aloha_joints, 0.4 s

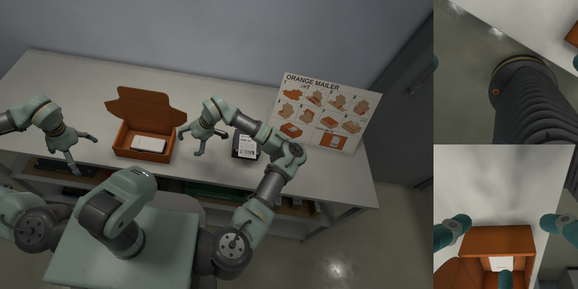R joints 82 32 -74 108 -122 104 75, 472 -59 925, 2 31 -95, -84 52 15, 80, tips 0 -48 147, 42 24 147, -41 24 146. L joints 114 76 -104 134 -116 113 -10, 329 345 948, 0 0 -100, 86 -51 0, 142, tips 0 83 146, 71 -41 146, -70 -40 146. Torso joints 302. Base. Camera -68 -142 1754, 55 -1 -84, 12 -99 9
[1.992, 1.320, -1.816, 2.338, -2.033, 1.970, -0.173, 1.00, 0.000, 0.083, 0.146, 0.071, -0.041, 0.146, -0.070, -0.040, 0.146, 1.427, 0.559, -1.284, 1.889, -2.132, 1.808, 1.317, 0.56, 0.000, -0.048, 0.147, 0.042, 0.024, 0.147, -0.041, 0.024, 0.146, 0.302, 0.000, 0.000, 0.000]

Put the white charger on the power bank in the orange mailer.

[1.991, 1.320, -1.817, 2.337, -2.034, 1.970, -0.174, 1.00, 0.000, 0.082, 0.146, 0.071, -0.041, 0.146, -0.071, -0.041, 0.146, 1.423, 0.894, -1.277, 1.859, -2.017, 1.807, 0.996, 0.47, 0.000, -0.044, 0.146, 0.037, 0.021, 0.146, -0.037, 0.021, 0.146, 0.302, 0.000, 0.000, 0.000]
